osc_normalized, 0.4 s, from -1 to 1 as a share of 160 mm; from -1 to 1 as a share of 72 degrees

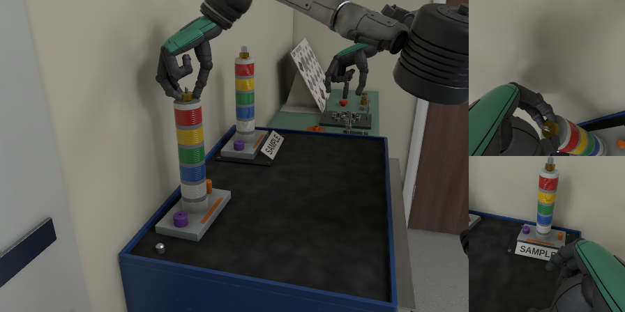R 426 -252 171, 7 49 -87, 99 -14 0, 39, tips 15 9 125, 15 84 126, 6 44 74, -10 40 66, -21 39 59. L 686 146 260, 1 1 -100, -97 -24 -1, 15, tips 16 -33 124, 24 -63 125, 5 -63 124, -10 -43 56, -22 -42 51. Base. Camera 399 823 461, 26 -87 -41, -96 -28 -3

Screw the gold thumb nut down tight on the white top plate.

[0.001, 0.000, -0.002, 0.000, 0.000, 0.000, 0.18, 0.000, 0.000, 0.000, 0.000, 0.000, 0.000, 0.000, 0.000, 0.000, 0.000, 0.000, 0.000, 0.000, 0.000, 0.000, 0.000, 0.003, 0.000, 0.003, 0.000, -0.059, 0.99, 0.000, 0.000, 0.000, 0.000, 0.000, 0.000, 0.000, 0.000, 0.000, 0.000, 0.000, 0.000, 0.000, 0.000, 0.000, 0.000, 0.000, 0.000]
